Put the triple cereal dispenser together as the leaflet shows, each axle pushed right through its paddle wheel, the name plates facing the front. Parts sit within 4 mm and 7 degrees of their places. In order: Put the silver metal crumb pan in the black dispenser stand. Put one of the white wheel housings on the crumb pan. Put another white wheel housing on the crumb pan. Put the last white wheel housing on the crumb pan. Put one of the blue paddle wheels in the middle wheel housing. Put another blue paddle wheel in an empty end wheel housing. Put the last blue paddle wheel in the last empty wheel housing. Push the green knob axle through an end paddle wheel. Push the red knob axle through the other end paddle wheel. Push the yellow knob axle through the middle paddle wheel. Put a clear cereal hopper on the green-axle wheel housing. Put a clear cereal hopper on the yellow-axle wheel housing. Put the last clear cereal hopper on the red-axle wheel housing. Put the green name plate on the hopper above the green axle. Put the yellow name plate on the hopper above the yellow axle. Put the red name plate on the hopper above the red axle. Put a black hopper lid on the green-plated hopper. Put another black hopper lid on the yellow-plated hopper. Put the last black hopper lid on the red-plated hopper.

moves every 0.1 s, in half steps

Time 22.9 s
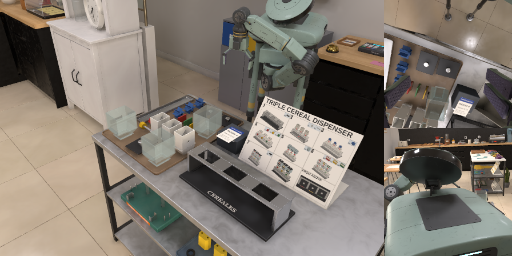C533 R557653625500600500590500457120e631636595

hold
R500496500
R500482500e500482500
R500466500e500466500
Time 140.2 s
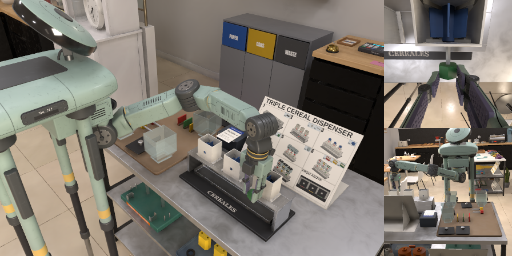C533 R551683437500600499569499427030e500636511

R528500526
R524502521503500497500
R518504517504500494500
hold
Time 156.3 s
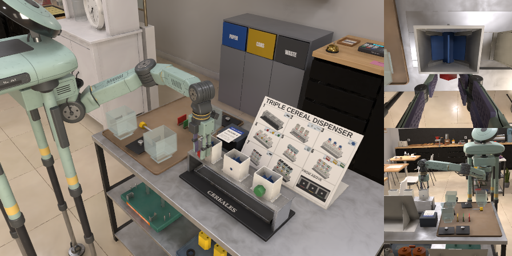C533 R510684491500600500568500427042e456636562

hold
hold
hold
hold
R497478499
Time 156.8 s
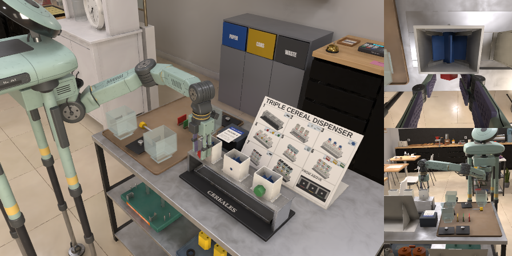C533 R510684491500600500568500427043e456636562

R497454499497500499500
R498442501
R502446506497500497472
R516464516
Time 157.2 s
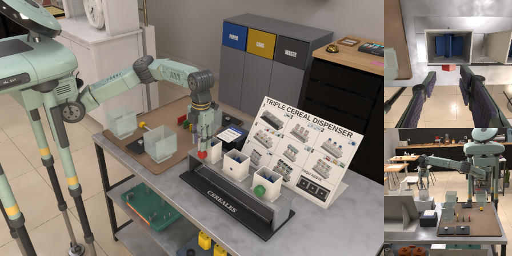C533 R510673491502600498568498427042e454631561

R531482530
R541498535
R541506535
R529520524
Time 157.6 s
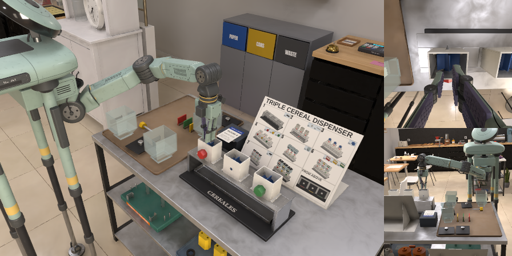C533 R517671498502600498568497427015e454632561

R515530512
R506536504
R500534500500500500485
R498520501
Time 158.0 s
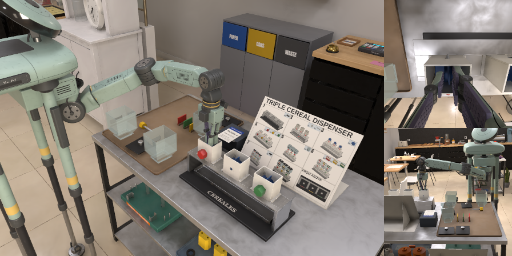C533 R519678499502600498568497427015e455635563

R499506503
R499500503
hold
hold
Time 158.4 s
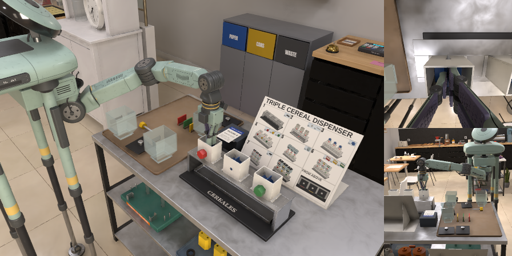C533 R519679500502600498568497427002e455635564

hold
hold
R500500500500500500510
R500500500500500500506
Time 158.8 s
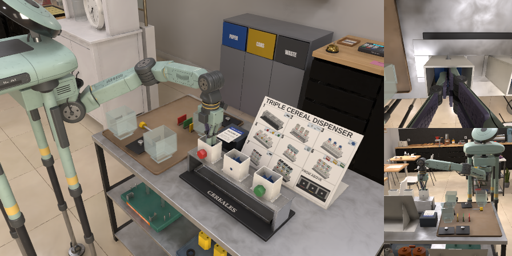C533 R519679500502600498568497427004e455635564

hold
hold
hold
hold
R500474500
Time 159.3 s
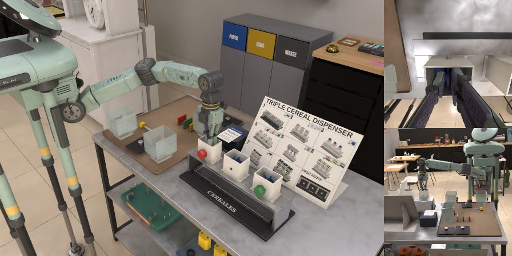C533 R519679500502600498568497427012e455635564

R496448501
R482438510498508501500
R466444524497516503528
R448450545494524506500
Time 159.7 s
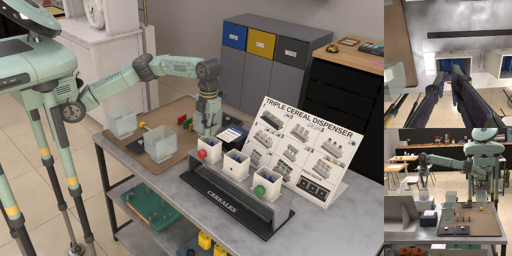C533 R515667502501600497564497423014e453630565

R432458561492532507500
R426472574492534507500
R427486578492534507500e464512594
R428496581490534508500e461524598
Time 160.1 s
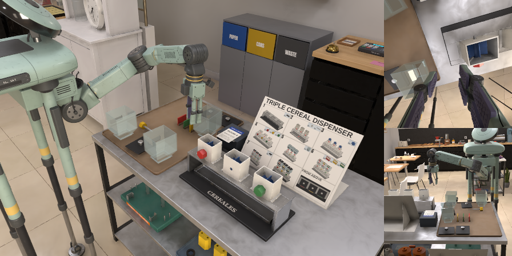C533 R500661517496600491543494410040e445629585

R430504585490534508500e458530594
R430510587490534508500
R432514586490534508500
R433518588487534506500e439532582
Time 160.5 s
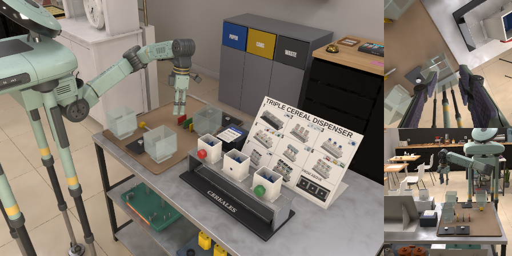C533 R485662535489598486520488403040e435636605

R435522588487534504500e427522578
R438526584487534504500e420512569
R438530586487534504500e412506564
R439534588487532504500e412510557
